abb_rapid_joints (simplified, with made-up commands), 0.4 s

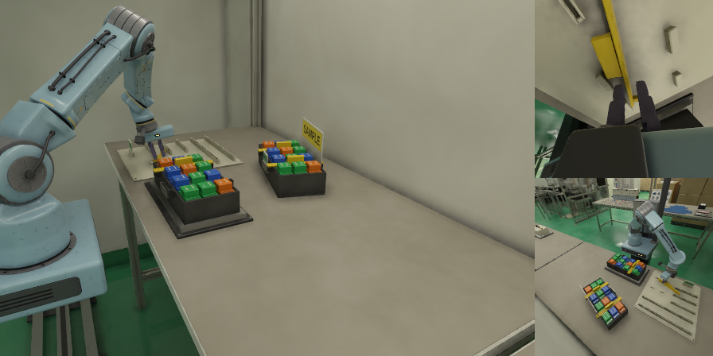R joints -33 52 36 94 -70 59 6, 415 443 35, 20 -6 -98, 94 -27 21, 16. Torso joints 531. Base. Camera 167 -788 441, 45 81 -38, 88 -48 1
MoveAbsJ [-32.6,51.7,35.7,94.3,-69.8,59.4,5.7], v10, fine, tool0;
g_MoveTo 16.4;
Set_torso [531.0];
Set_base [0.0,0.0,0.0];

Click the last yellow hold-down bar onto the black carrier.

MoveAbsJ [-32.7,52.6,35.2,94.1,-70.1,58.6,6.2], v30, fine, tool0;
Set_base [0.0,-0.1,0.0];
